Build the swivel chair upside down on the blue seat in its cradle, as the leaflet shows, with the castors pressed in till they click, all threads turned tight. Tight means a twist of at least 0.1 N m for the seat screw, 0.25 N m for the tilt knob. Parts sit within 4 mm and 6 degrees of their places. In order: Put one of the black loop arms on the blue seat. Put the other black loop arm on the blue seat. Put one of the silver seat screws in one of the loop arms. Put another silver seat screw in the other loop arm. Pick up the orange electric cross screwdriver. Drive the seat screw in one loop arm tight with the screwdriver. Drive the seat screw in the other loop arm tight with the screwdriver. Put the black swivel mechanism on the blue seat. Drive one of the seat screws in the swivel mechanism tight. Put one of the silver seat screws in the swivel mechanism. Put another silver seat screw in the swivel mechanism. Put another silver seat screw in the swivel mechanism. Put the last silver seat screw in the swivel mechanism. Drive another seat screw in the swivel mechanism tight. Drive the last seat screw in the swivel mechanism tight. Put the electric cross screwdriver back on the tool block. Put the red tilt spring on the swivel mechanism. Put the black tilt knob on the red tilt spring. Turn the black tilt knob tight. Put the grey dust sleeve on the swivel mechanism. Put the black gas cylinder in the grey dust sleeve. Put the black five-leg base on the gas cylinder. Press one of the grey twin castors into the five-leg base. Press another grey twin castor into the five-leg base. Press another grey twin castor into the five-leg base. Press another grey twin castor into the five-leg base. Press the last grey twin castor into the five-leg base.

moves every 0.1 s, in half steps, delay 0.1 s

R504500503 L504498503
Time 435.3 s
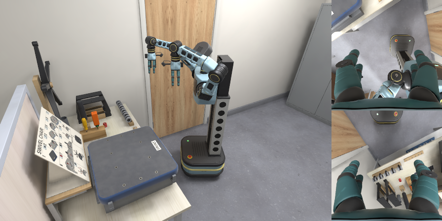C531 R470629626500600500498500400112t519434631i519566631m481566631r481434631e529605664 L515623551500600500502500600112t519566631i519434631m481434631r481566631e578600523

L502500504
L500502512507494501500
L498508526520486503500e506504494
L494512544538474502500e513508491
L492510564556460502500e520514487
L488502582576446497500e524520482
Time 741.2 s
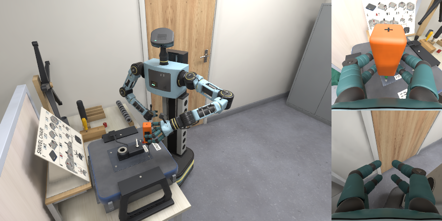C531 R465744640510543590599500489021t518481631i519518631m481518631r481482631e409681632 L475653442409539491489498599035t518527630i519476630m481474630r481526631e584632496

Li502538481m502540478r502460478
L500510500i502538480m502540478r502460478
Li502538480m502540478r502460478
L498510501i502538480m502540478r502460478
L499510503i502538481m502540478r502460478
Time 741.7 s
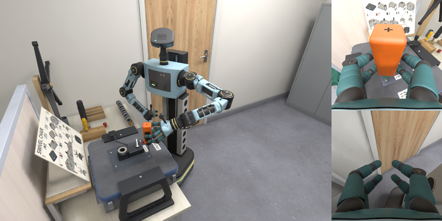C531 R465744640510543590599500489021t518481631i519518631m481518631r481482631e409681632 L475653442408539491489498599035t518527630i519476630m481475630r481526631e584632496

L499512503i502538481m502540478r502460478
Li502538480m502540478r502460478
Li502538480m502540478r502460478
Li502538480m502540478r502460478
Li502538481m502540478r502460478
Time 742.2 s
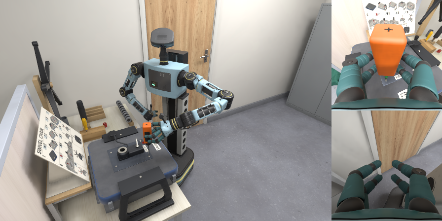C531 R465744640510543590599500489021t518481631i519518631m481518631r481482631e409681632 L475653442409539491489498599035t518527630i519476630m481474630r481526631e584632496

Li502538481m502540478r502460478
L501512502i502538480m502540478r502460478
Li502538480m502540478r502460478
Li502538480m502540478r502460478
Li502538481m502540478r502460478
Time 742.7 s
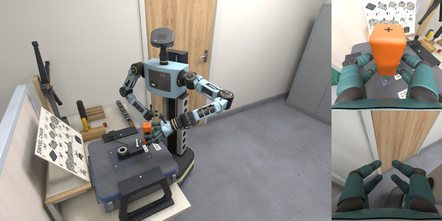C531 R465744640510543590599500489021t518481631i519518631m481518631r481482631e409681632 L475653442408539491489498599035t518527630i519476630m481474630r481526631e584632496

L498510501i502538481m502540478r502460478
Li502538480m502540478r502460478
Li502538480m502540478r502460478
Li502538480m502540478r502460478
Li502538480m502540478r502460478
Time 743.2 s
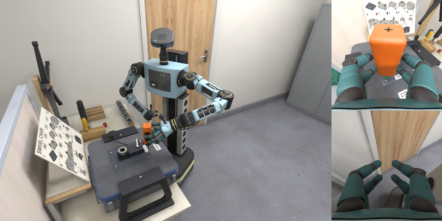C531 R465744640510543590599500489021t518481631i519518631m481518631r481482631e409681632 L475654442409539491489498599035t518527630i519476630m481475630r481526631e584632496

Li502538480m502540478r502459478
Li502538481m502540479r502459478
Li502538481m502540479r502459478
Li502538481m502540479r502459478
Li502538481m502540479r502459478
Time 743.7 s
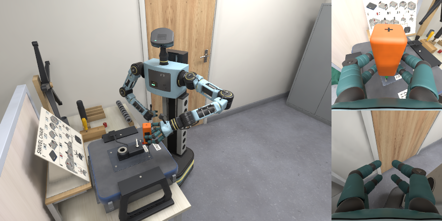C531 R465744640510543590599500489021t518481631i519518631m481518631r481482631e409681632 L475654442409539490488497599035t518527630i519476630m481475630r481526631e584632496

Li502538481m502539479r502459478
Li502538481m502539479r502459478
Li502538481m502539479r502459478
Li502538481m502539479r502459477
Li502538481m502539479r502459477
Li502538481m502539479r502459477
Li502538481m502539479r502459478
Li502538481m502539479r502459478
L499508503501504497500i502538481m502539479r502459477
L499506503501500497500i502538481m502539479r502459477
L500502504501498497500i502538481m502539479r502459477
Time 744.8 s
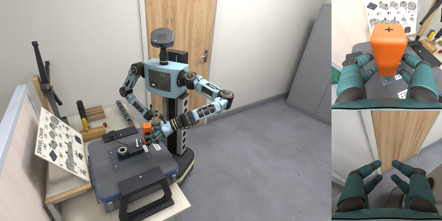C531 R465744640510543590599500489021t518481631i519518631m481518631r481482631e409681632 L475654442409540489487497599035t518527630i519476630m481475630r481526631e585632496

L500500504500496500500i502538481m502539479r502459478
L500498504500496500500i502538481m502540479r502459478
L500494504i502538481m502540479r502459478
L500490504i502538481m502540479r502459478
L500486504i502538481m502540479r502459478
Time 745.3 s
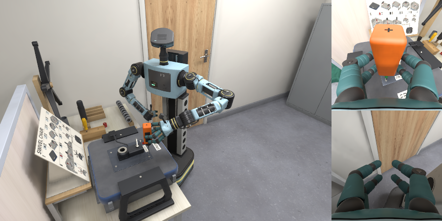C531 R465744640510543590599500489021t518481631i519518631m481518631r481482631e409681632 L475654442409540486484497599035t518527630i519476630m481475630r481526631e585631497

L500480504i502538481m502540479r502459478
L500468504500500500500i502538481m502540479r502459478
L500462509i502538481m502540479r502459478
L494458522501498497500i502538481m502540479r502459478
L486458542500498496500i502538481m502540479r502459478
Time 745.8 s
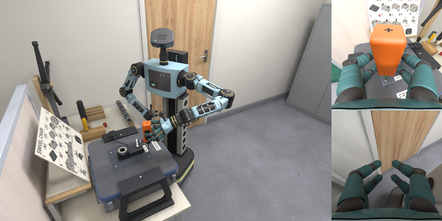C531 R465744640510543590599500489021t518481631i519518631m481518631r481482631e409681632 L475648443410540486484497599035t518527630i519476630m481475630r481526631e586630497

L473460576i502538481m502540479r502459478
L462466601498496496500i502538481m502540479r502459478
L447478620499496498500i502538481m502540479r502459478
L439494622498494501500i502538481m502540479r502459478
L436508612i502538481m502540479r502459478
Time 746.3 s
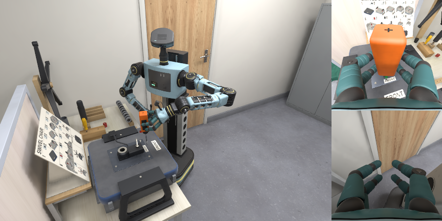C531 R465744640510543590599500489021t518481631i519518631m481518631r481482631e409681632 L468643459411543483481498598035t518527630i519476630m481475630r481526631e587628498

L442518593499496503500i502538481m502540479r502459478
L455522568500496504500i502538481m502540479r502459478
L471522543500496504500i502538481m502540479r502459478e484510488
L486514524i502538481m502540479r502459478e490506494
Li502538481m502540479r502459478e494500497
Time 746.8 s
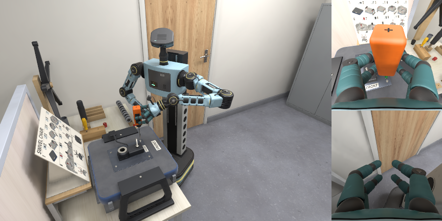C531 R464744640510543590599500489021t518481631i519518631m481518631r481482631e409681632 L458647474411541480477498597035t518527630i519476630m481475630r481526631e583630495

Li502538481m502540479r502459478
L500500504i502538481m502540479r502459478
Li502538480m502540478r502459477
Li502538480m502540478r502459477
Li502538481m502540479r502459478
Li502538480m502540478r502459478
Li502538480m502540478r502459478
Li502538480m502540478r502459478
Li502538481m502540479r502459478
Li502538480m502540478r502459478
Li502538480m502540478r502459478
Li502538480m502540478r502459478
Li502538480m502540478r502459478
Li502538480m502540478r502459478
Li502538480m502540478r502459478
L501498502i502538480m502540478r502459478
L504504500i502538480m502540478r502459478
L506510499i502538480m502540478r502459478
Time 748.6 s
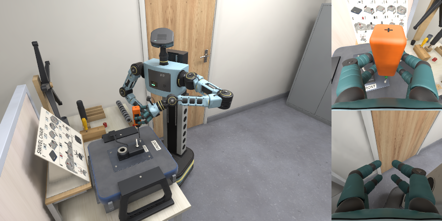C531 R465744640510543590599500489021t518481631i519518631m481518631r481482631e409681632 L458648475411540480477498597035t518527630i519476630m481475630r481526631e583630495

L506514499i502538480m502540478r502459478
L507514501i502538480m502540478r502459478
L505512502i502538480m502540478r502459478
L504510503i502538480m502540478r502459478
L501510502i502538480m502540478r502459478
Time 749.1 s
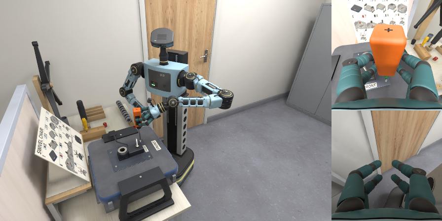C531 R465744640510543590599500489021t518481631i519518631m481518631r481482631e409681632 L459651475411540480477498597035t518527630i519476630m481475630r481526631e584631496

L499510503i502538480m502540478r502459478
L499510503i502538480m502540478r502459478
L501510502i502538480m502540478r502459478
Li502538480m502540478r502459478
L501510502499498498500i502538480m502540478r502459478
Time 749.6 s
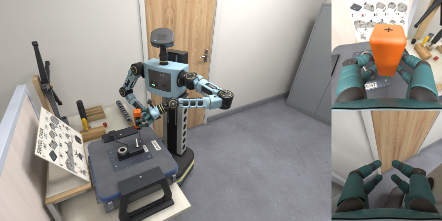C531 R465744640510543590599500489021t518481631i519518631m481518631r481482631e409681632 L459652475410540480478498597035t518527630i519476630m481475630r481526631e584631496

Li502538480m502540478r502459478
Li502538480m502540478r502459478
L500510500i502538480m502540478r502459478
L500512500i502538480m502540478r502459478
Li502538480m502540478r502459478
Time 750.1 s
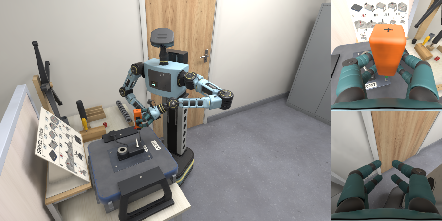C531 R465744640510543590599500489021t518481631i519518631m481518631r481482631e409681632 L459652475411540479477499597035t518527630i519476630m481475630r481526631e584631496

Li502538480m502540478r502459478
Li502538480m502540478r502459478
L501512497i502538480m502540478r502459478
Li502538480m502540478r502459478
L500512500i502538480m502540478r502459478
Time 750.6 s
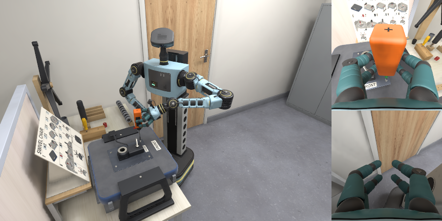C531 R465744640510543590599500489021t518481631i519518631m481518631r481482631e409681632 L459653475410539479477499597035t518527630i519476630m481475630r481526631e584631496

L500512500i502538481m502540479r502459478
Li502538481m502540479r502459478
Li502538480m502540478r502459478
L500512500i502538480m502540478r502459478
Li502538480m502540478r502459478
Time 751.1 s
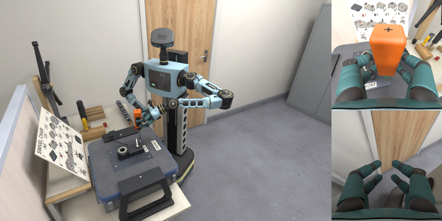C531 R465744640510543590599500489021t518481631i519518631m481518631r481482631e409681632 L459653475411539479477499597035t518527630i519476630m481475630r481526631e584631496

L500512500i502538480m502540478r502459478
Li502538480m502540478r502459478
Li502538480m502540478r502459478
L499512498i502538480m502540478r502459478
Li502538480m502540478r502459478
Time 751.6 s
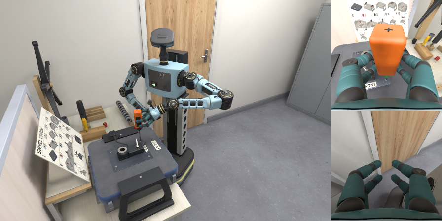C531 R465744640510543590599500489021t518481631i519518631m481518631r481482631e409681632 L459653475411539479477499597035t518527630i519476630m481475630r481526631e584631496

Li502538480m502540478r502459478
L500512500i502538480m502540478r502459478
Li502538480m502540478r502459478
L500512500i502538480m502540478r502459478
Li502538480m502540478r502459478
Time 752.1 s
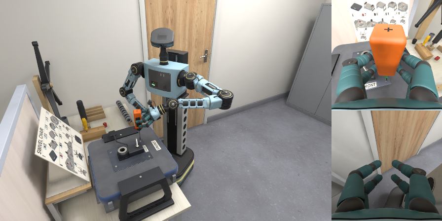C531 R465744640510543590599500489021t518481631i519518631m481518631r481482631e409681632 L459654475411539479477499597035t518527630i519476630m481475630r481526631e584632496

Li502538480m502540478r502459478
Li502538481m502540479r502459478
Li502538481m502540479r502459478
Li502538481m502540479r502459478
Li502538481m502540479r502459478
